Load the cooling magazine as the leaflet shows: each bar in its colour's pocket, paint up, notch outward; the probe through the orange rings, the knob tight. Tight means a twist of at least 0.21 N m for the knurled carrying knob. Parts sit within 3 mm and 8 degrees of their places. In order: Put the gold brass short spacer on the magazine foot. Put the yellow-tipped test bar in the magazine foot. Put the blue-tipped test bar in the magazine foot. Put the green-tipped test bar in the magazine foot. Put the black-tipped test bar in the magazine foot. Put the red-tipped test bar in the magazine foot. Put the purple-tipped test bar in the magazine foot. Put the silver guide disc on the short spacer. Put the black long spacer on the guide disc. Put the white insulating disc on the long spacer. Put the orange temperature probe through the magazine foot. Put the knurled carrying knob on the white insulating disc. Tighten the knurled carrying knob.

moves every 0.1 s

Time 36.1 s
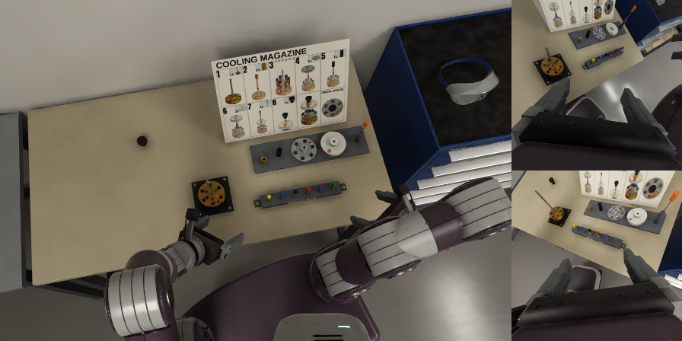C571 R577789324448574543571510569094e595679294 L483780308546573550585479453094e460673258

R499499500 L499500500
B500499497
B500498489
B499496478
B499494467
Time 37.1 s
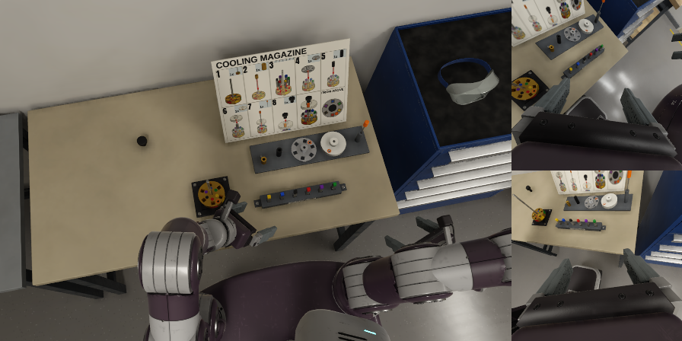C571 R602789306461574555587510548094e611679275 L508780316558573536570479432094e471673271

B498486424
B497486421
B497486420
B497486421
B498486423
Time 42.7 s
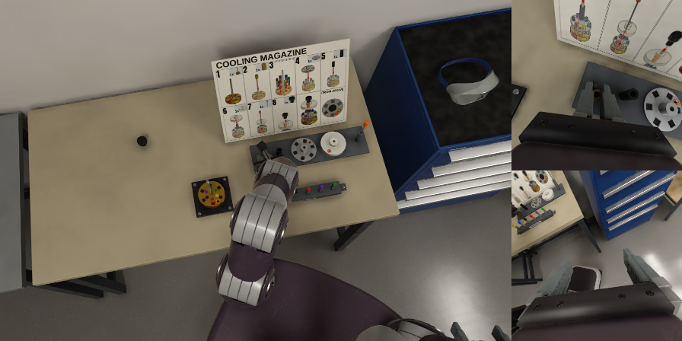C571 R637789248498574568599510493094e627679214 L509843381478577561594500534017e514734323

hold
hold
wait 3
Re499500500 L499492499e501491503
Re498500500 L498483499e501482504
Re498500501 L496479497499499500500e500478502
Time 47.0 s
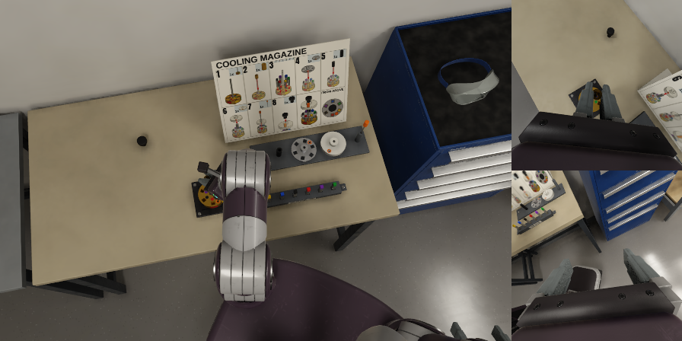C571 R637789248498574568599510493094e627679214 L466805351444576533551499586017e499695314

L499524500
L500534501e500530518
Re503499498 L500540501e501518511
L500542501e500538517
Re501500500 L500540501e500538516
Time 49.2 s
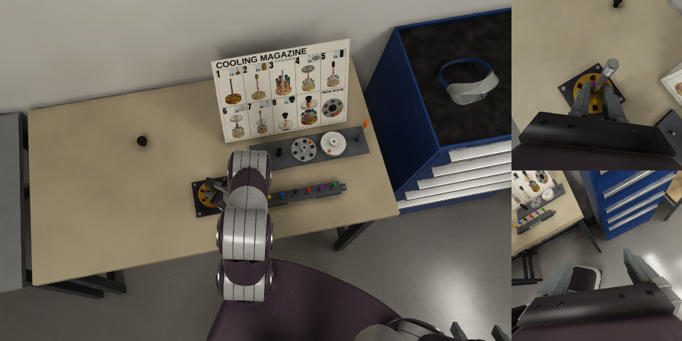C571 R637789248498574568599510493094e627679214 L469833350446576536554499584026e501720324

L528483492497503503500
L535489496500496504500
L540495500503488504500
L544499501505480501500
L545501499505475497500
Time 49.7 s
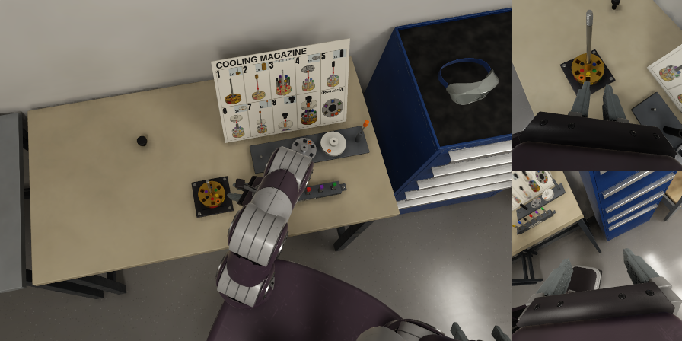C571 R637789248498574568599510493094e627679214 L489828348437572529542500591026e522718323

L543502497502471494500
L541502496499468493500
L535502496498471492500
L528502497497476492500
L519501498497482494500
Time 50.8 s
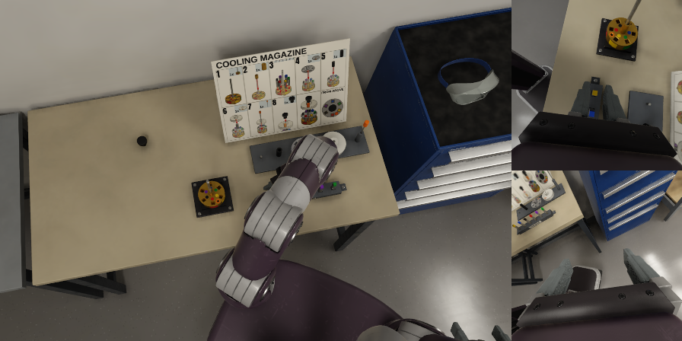C571 R637789248498574568599510493094e627679214 L513829346443581489481500598026e532718330

hold
hold
L498499499
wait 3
L498509500500499500496
L497517500500499500491
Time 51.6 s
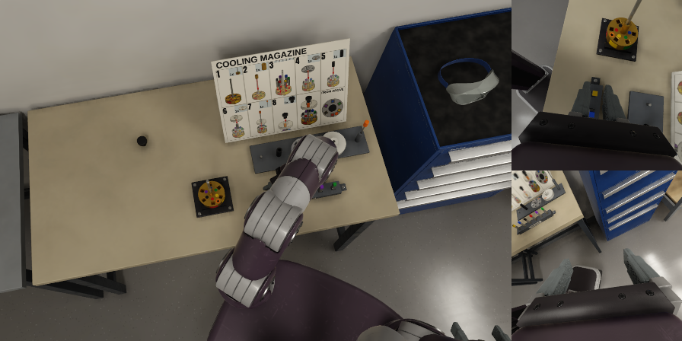C571 R637789248498574568599510493094e627679214 L513831345443581488480500598022e532719330

L498518500
L499514500
L499507499
hold
hold
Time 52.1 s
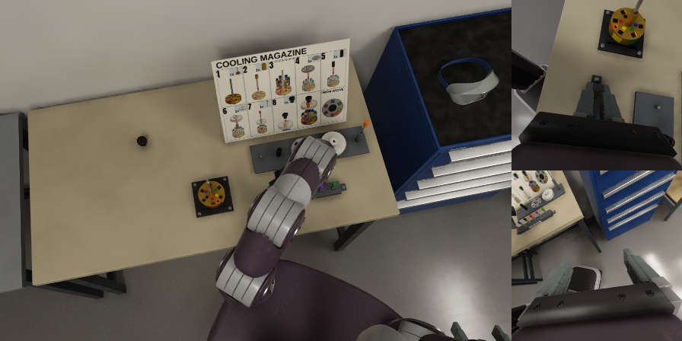C571 R637789248498574568599510493094e627679214 L512837345443581488480500598017e533725332

L499500500
hold
hold
L499500500500500500483
hold
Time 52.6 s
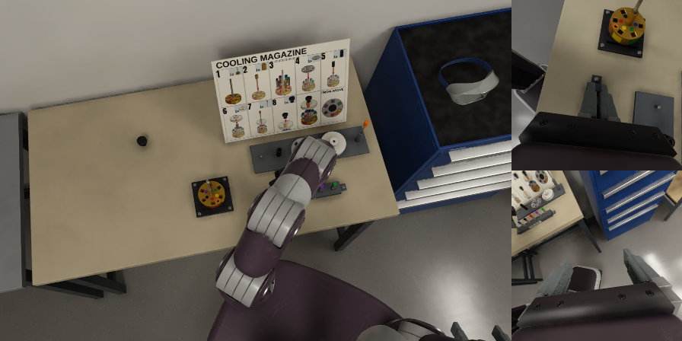C571 R637789248498574568599510493094e627679214 L512837345443581488480500598009e533725332

hold
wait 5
L499491500
L497482500500501500500
L490480500501506501500
L479482501502511503500
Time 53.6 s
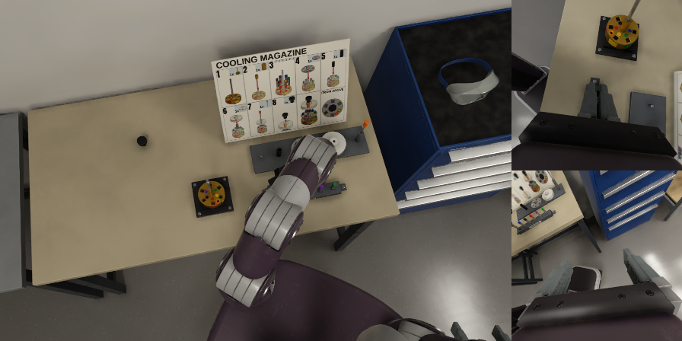C571 R637789248498574568599510493094e627679214 L511831346442581491484499599009e532719330

L462486504502519505500
L448491506502526505500
L444495505501525502500
L447496503499520500500
L455496501498514499500
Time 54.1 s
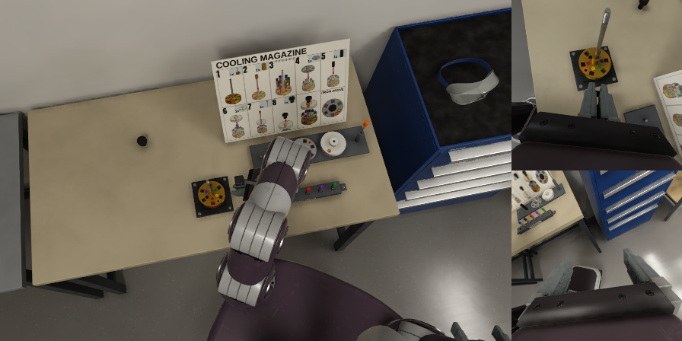C571 R637789248498574568599510493094e627679214 L486827348440579515523498597009e516713327

L465497500498509497500
L476500500498505498500
L485502500499503499500
L493502500
hold
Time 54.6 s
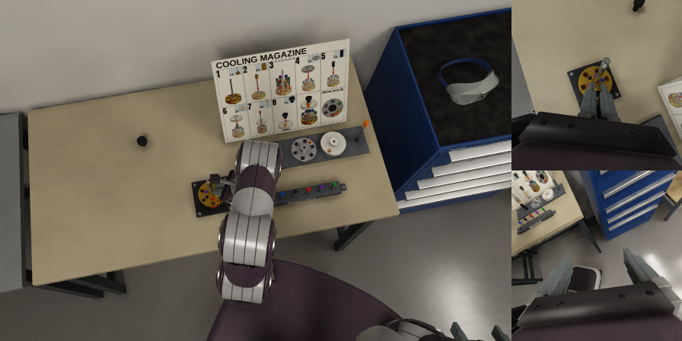C571 R637789248498574568599510493094e627679214 L474827348445581519532500595009e505712326

hold
hold
hold
hold
L500499501
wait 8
L499501500
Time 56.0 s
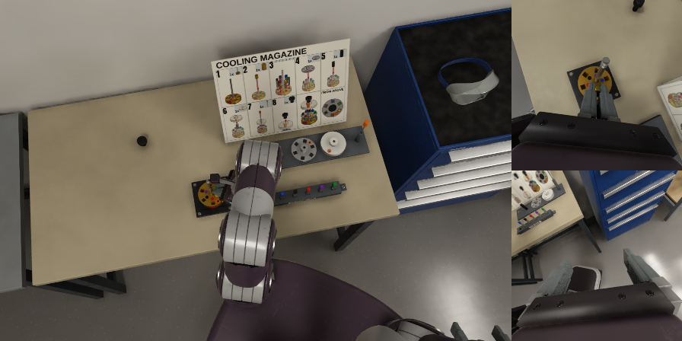C571 R637789248498574568599510493094e627679214 L474827348445581519532500595009e505712326

L500503500
L500505499500500499500
L500505499
L499505499
L499505500
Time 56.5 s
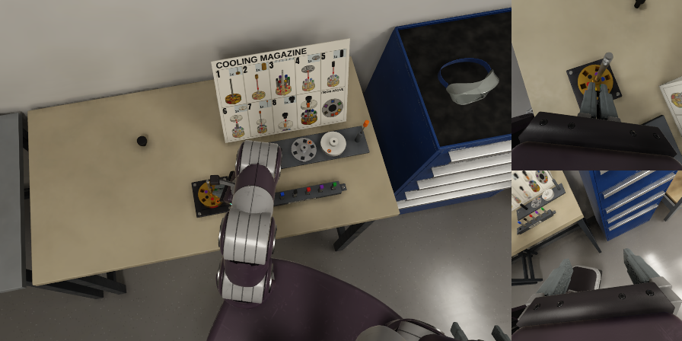C571 R637789248498574568599510493094e627679214 L474829348445581519532500595009e504714326

L500505500
L500505500
L500506500
L499505500
L499503500
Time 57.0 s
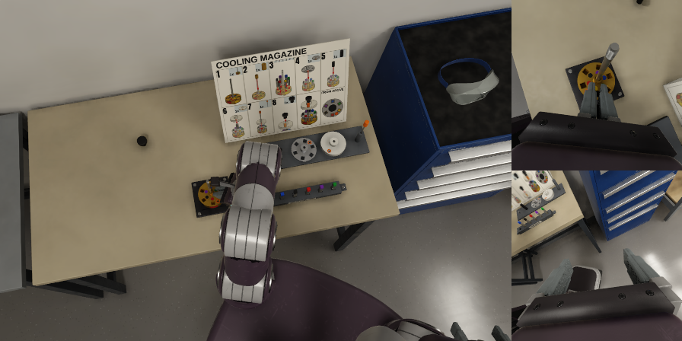C571 R637789248498574568599510493094e627679214 L474832348445581519532499595009e505717327

hold
hold
hold
L499500500
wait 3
L499500500500500500510
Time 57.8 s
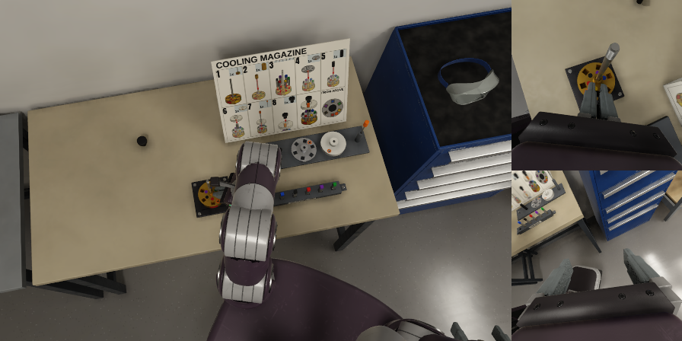C571 R637789248498574568599510493094e627679214 L474832348445581519532499595009e504717327

L499500500500500500507
hold
hold
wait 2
L501489500500501500500
L506481501500504500503
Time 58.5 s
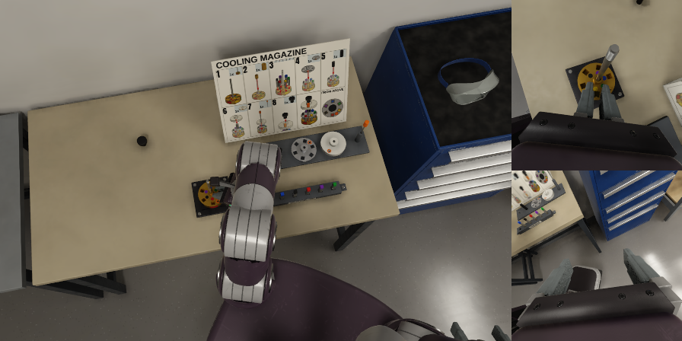C571 R637789248498574568599510493094e627679214 L474831348445581519533499595016e505715326

L525486501500517501500
L545495502500531501503
L557500502499538501500
L560503502499539501500
L560505501499538500500
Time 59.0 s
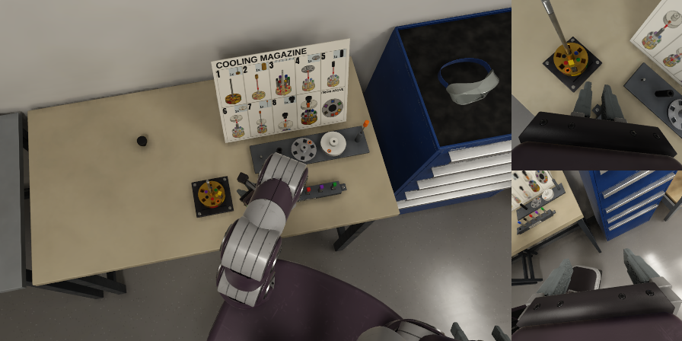C571 R637789248498574568599510493094e627679214 L498827349460580544576502565021e518712317

L557505501499534499504
L549503501500528498500e516502488
L539503500500522498500e512502492
L528502500500516498500e506501495
L518501500500510498500
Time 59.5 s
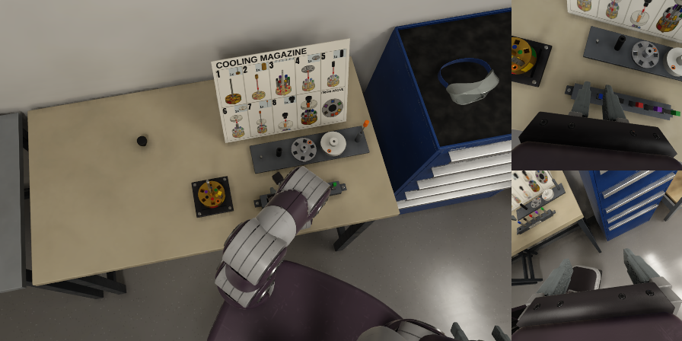C571 R637789248498574568599510493094e627679214 L522829349485581557597501524025e526714310

L508500500
hold
hold
hold
hold
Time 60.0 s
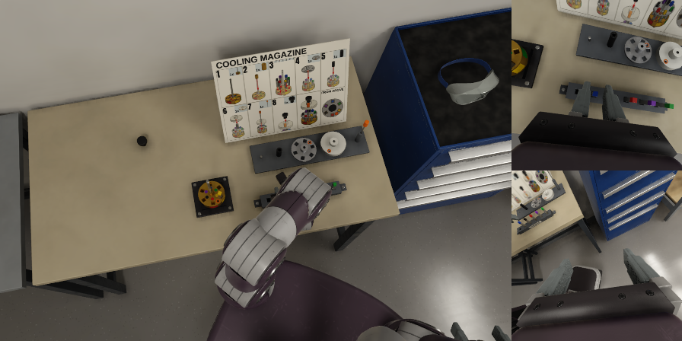C571 R637789248498574568599510493094e627679214 L524829349488581558598500520025e527714310

L500509501500501500497
L501517501500501500492e508516510
L500517500
L500513500
hold
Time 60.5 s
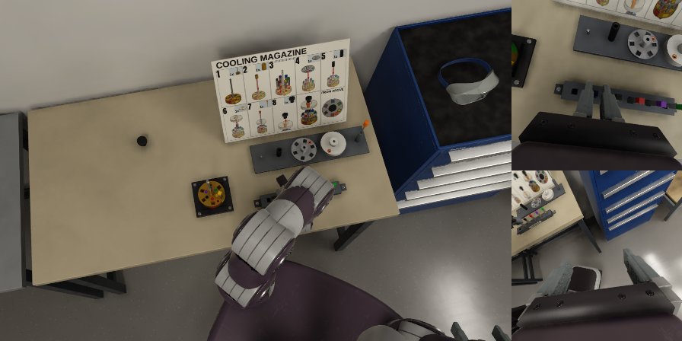C571 R637789248498574568599510493094e627679214 L525836350488581558598500519017e529720313

L499501499
hold
L499500500
hold
hold
L499500501500500500483
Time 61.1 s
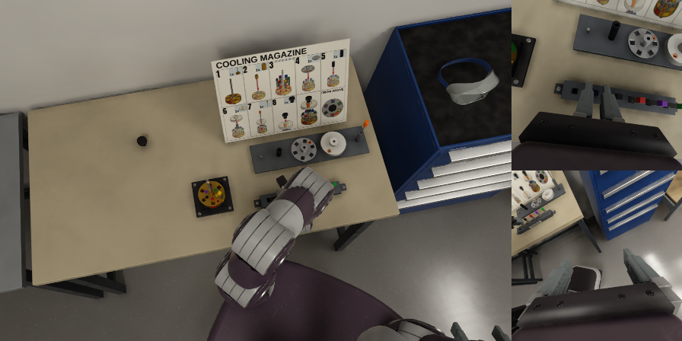C571 R637789248498574568599510493094e627679214 L525837350489581558598500519015e529721313

hold
hold
hold
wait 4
L499491500
L498482500499500500500
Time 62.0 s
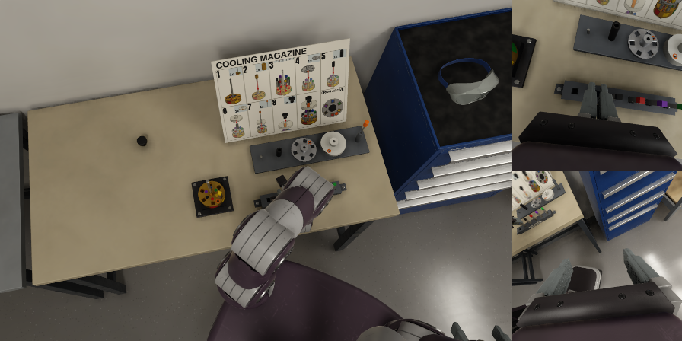C571 R637789248498574568599510493094e627679214 L525835350489581558598500519009e529719313

L492480503494502503500
L484483507489505506500
L474488513482510508500
L465493517476515507500
L462494520475520503500
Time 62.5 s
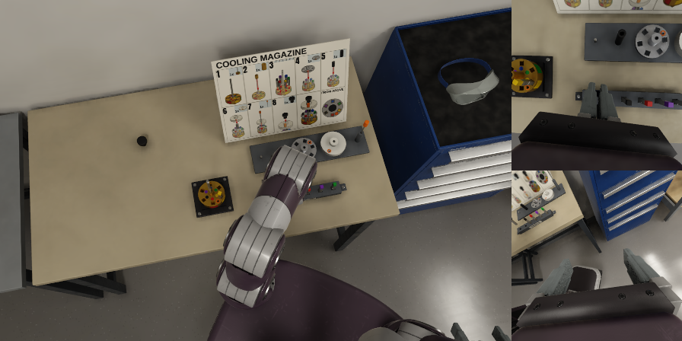C571 R637789248498574568599510493094e627679214 L515827355487592538599513503009e517706322

L462493521477524499500
L463493519482527493500
Re499500500 L464493517486529489500e447496519
Re500500501 L464493513492531486500e448503505
Re501500500 L464494508498533483500e449510496
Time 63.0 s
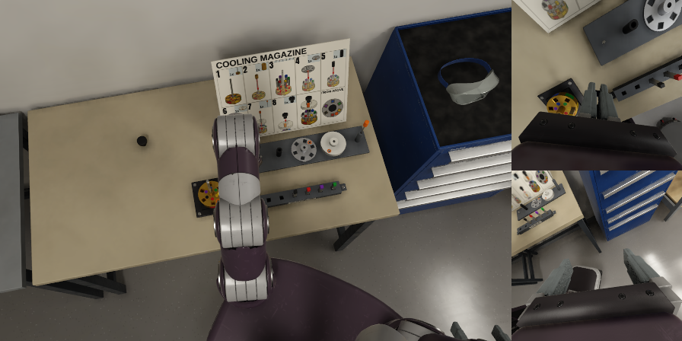C571 R637789248498574568599510493094e627679214 L494824364511599508587494450009e490702335

L464494502504534481500
L464494496509534481500
L464495490514533482500
L465498486518531482500
L471504487518525486500
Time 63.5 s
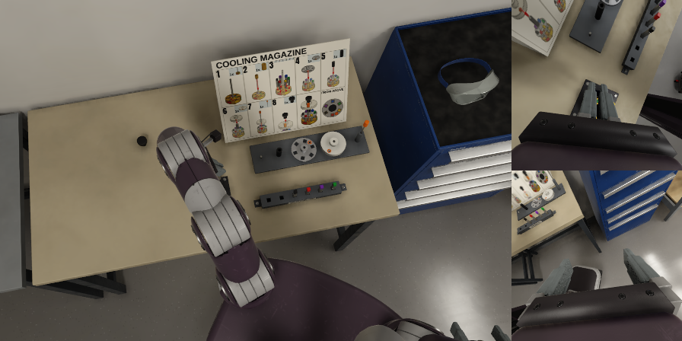C571 R637789248498574568599510493094e627679214 L474822361548587508537488408009e464711328

L479510490515517490500
L489512495509509495500
L497512498504504499500
L500507499
hold
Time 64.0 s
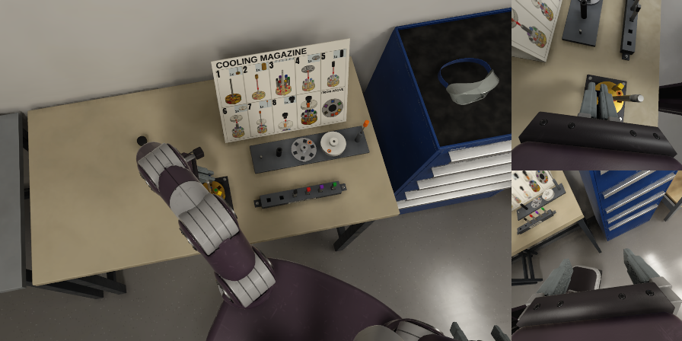C571 R637789248498574568599510493094e627679214 L468827358557581511519500402009e456720325

hold
hold
hold
hold
L501499500
hold
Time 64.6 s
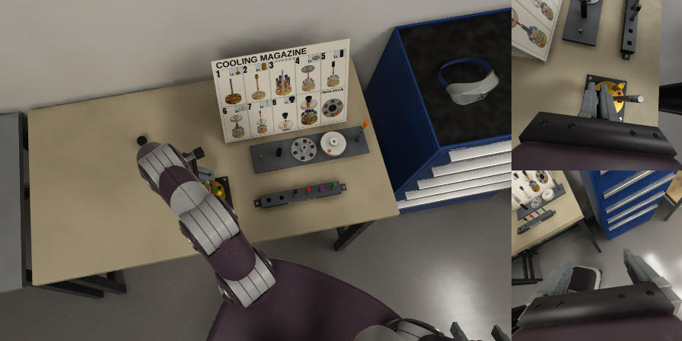C571 R637789248498574568599510493094e627679214 L468827358557581511520500402009e456720325

hold
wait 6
L500501499
L499502498
L498504497
L498504497
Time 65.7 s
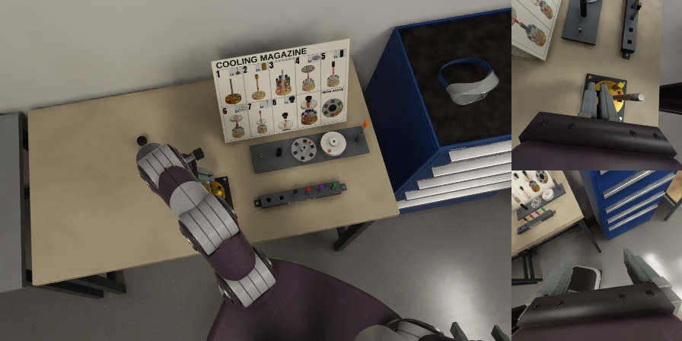C571 R637789248498574568599510493094e627679214 L468828358557581511520500402009e455721325

L500505498
L500505499
L500505500
L501505500500500501500
L501505500
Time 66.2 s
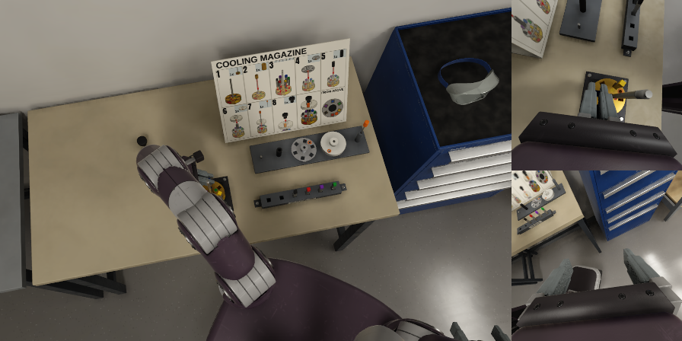C571 R637789248498574568599510493094e627679214 L468831357557581511519500402009e455723326

L500505500
L500503500
L500501500
hold
hold
L500500500500500500510
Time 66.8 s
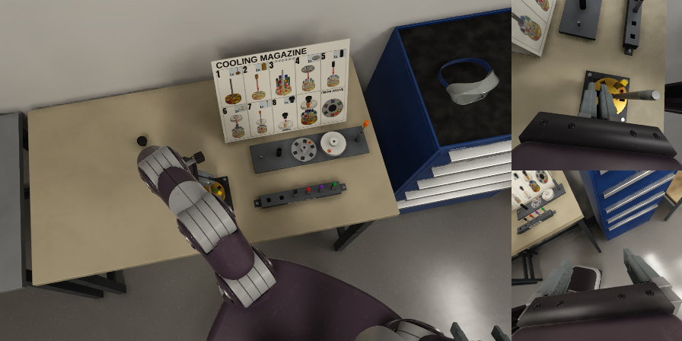C571 R637789248498574568599510493094e627679214 L468833357557582511519500402009e455724326

L500500500500500500507
hold
hold
hold
hold
L501488500
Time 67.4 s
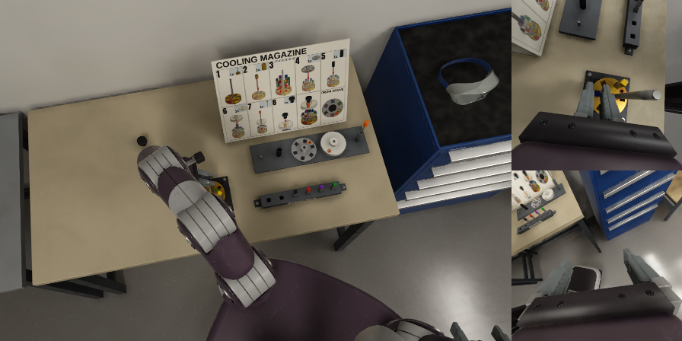C571 R637789248498574568599510493094e627679214 L468832357557582511519500402016e455724326

L501477502
L504474512501499500500
L508477522501498499500
L509486527501498499500
L510495528502498499503
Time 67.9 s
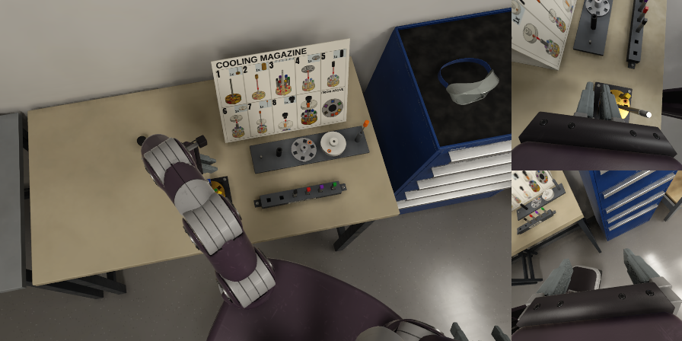C571 R637789248498574568599510493094e627679214 L471822367557581514522502402016e459717327

L518500526502497499500
L527501524502495499500
L531502515502495500500
L533501506502496500500
L535502498501497499500
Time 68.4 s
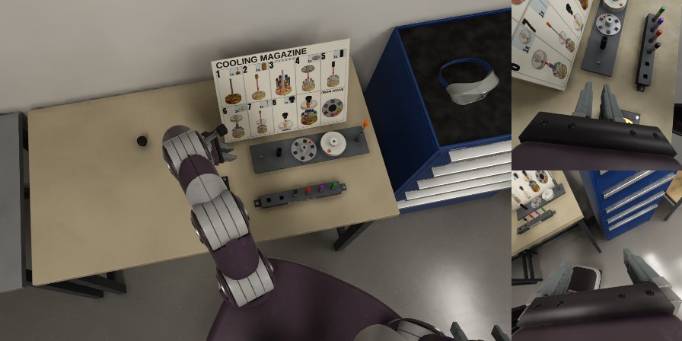C571 R637789248498574568599510493094e627679214 L486823376556580520529504404019e468717332

Re501500500 L539502494501497499500e524497497
L546503490
L552504487501499499503
L556504485
L558504484500501500500
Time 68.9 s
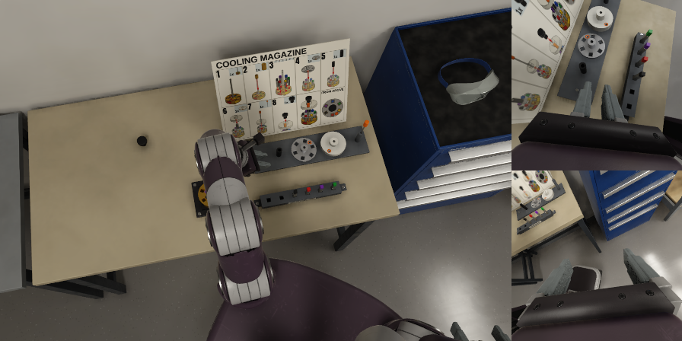C571 R637789248498574568599510493094e627679214 L514825370556579522531505405022e484715331

L559504484499502500500
L559504484499503500500
L558504484499504500500
L558504484498504500503
L556504484498504500500
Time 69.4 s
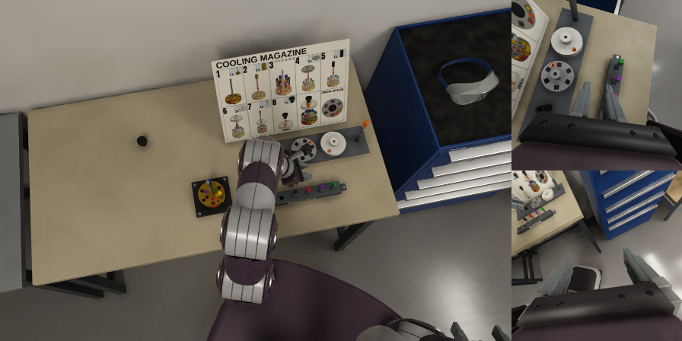C571 R637789248498574568599510493094e627679214 L546827362557581517525502403025e506716328

L553504485498504501500
L545504487498504501500
L535503490499503500500
L524501493499502500500
L515500495
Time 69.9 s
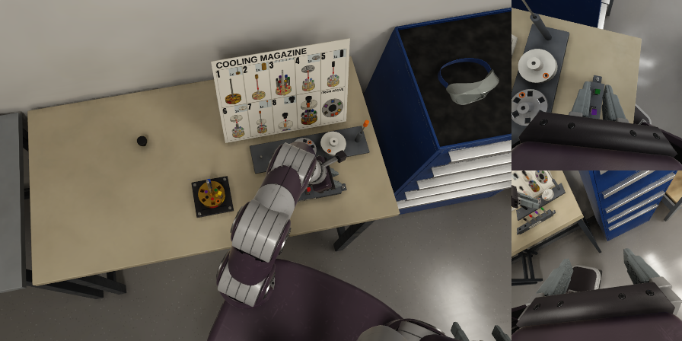C571 R637789248498574568599510493094e627679214 L566829357556582512520500402025e521718325

L506500497
L501500499
hold
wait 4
L498499500
hold
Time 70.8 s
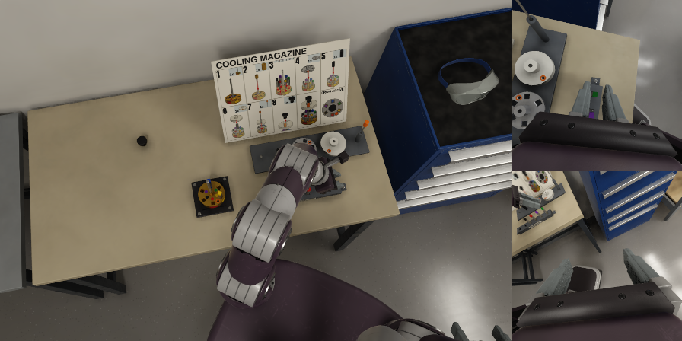C571 R637789248498574568599510493094e627679214 L567829357556582512520500402025e522718325

hold
hold
L498509500500500500497
L497517499
L498517500500500500495
L499512500
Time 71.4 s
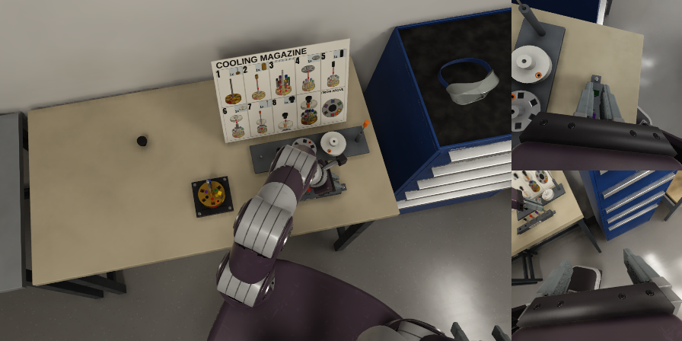C571 R637789248498574568599510493094e627679214 L567835356556582511520500402017e522723326

L499506500
L499502499
hold
hold
hold
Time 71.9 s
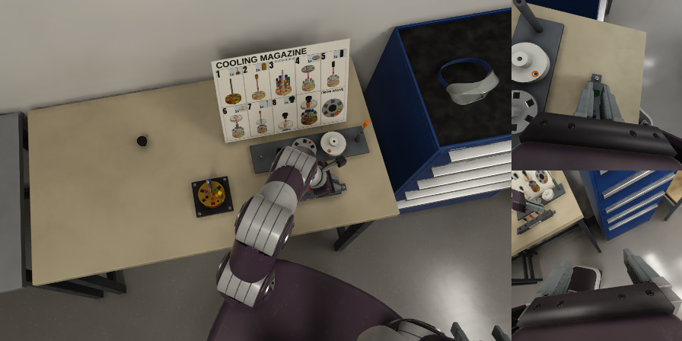C571 R637789248498574568599510493094e627679214 L567837356556582511520500402017e523725326

L499500500500500500483
hold
hold
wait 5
L499490500
L497482500500499499500
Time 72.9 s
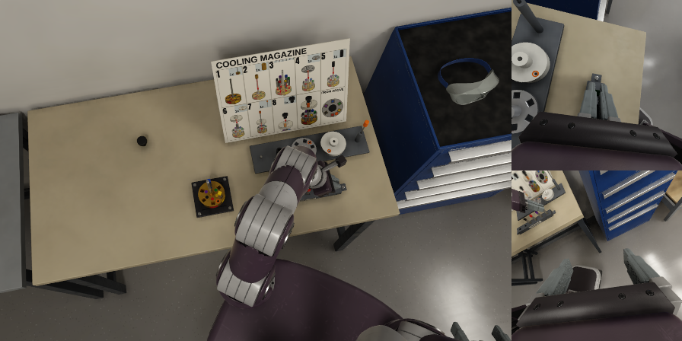C571 R637789248498574568599510493094e627679214 L567835356556582511520500402009e522724326

L491480503499494498500
L481483506497486497500
L466488511495475496500
L454493516494465494500
L447496518495460494500
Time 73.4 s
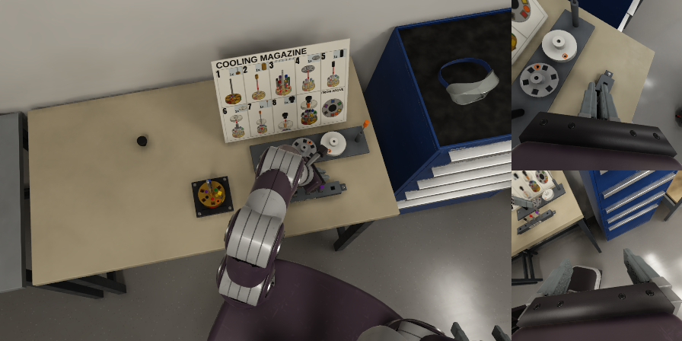C571 R637789248498574568599510493094e627679214 L553827361555579526553491415009e513717323

L443497518495459495500
L440498514496459497500e479495492
Re499500501 L437498510497458498500e483492498
L435499505497458500500e486491500
Re500500500 L433500499497459502500e488492497
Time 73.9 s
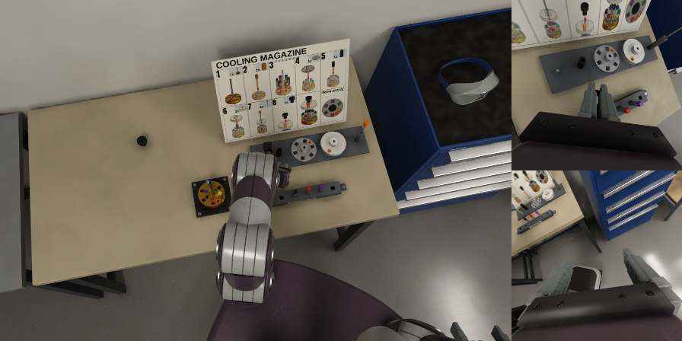C571 R637789248498574568599510493094e627679214 L521826367530579554595481476009e502713320

Re499500500 L432500492497460505500e491492499
Re497500501 L433501486497461507500e493494501
L435500484497463508500
L439500484496465509500
Re499500500 L447500485496470509500e496497522
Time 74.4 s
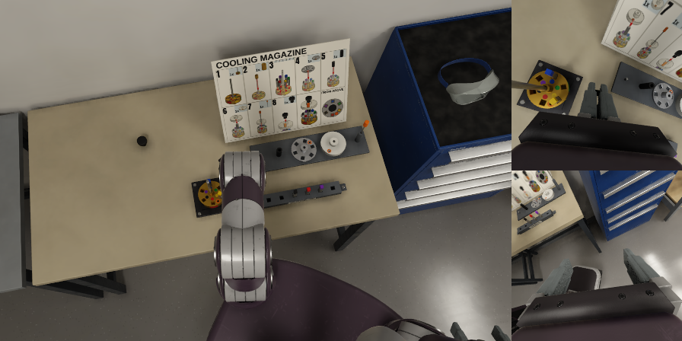C571 R637789248498574568599510493094e627679214 L486826361483583554590490543009e496710320

L458500487496476508500
L471502491497484506500
L483503494498490504500
L493502497
L498501499
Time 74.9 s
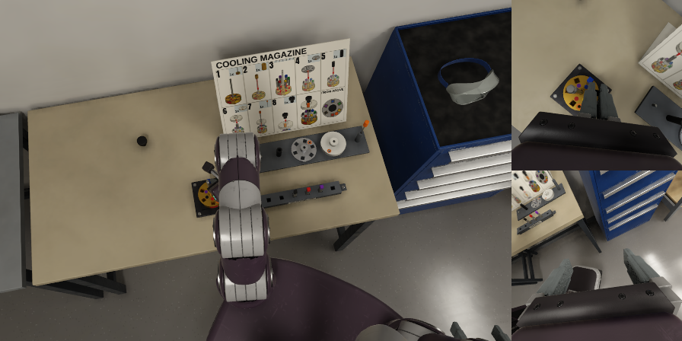C571 R637789248498574568599510493094e627679214 L473827356463583543575499566009e494710329

L500500500500500501500
Re499500500 Le501500508
hold
hold
hold
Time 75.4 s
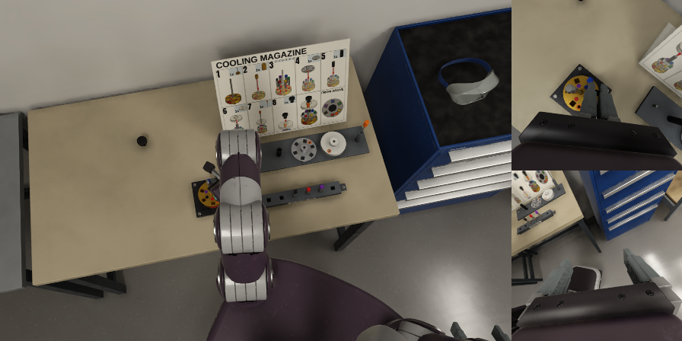C571 R637789248498574568599510493094e627679214 L473827356462582543575500566009e494711332

hold
hold
hold
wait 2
L500502500
L501504499
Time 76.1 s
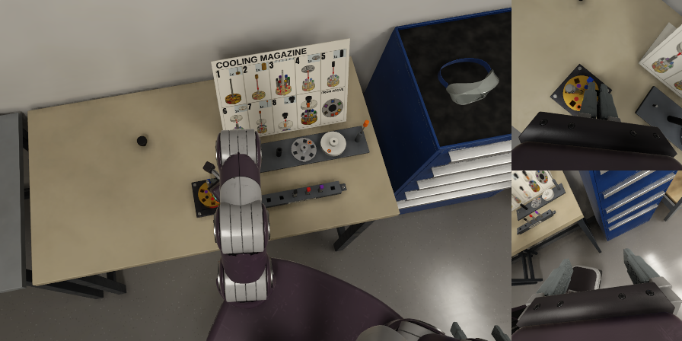C571 R637789248498574568599510493094e627679214 L473828356462582543575500566009e495711332

L502505499501500499500
L501505500
L500505500
L499505500
L500505500
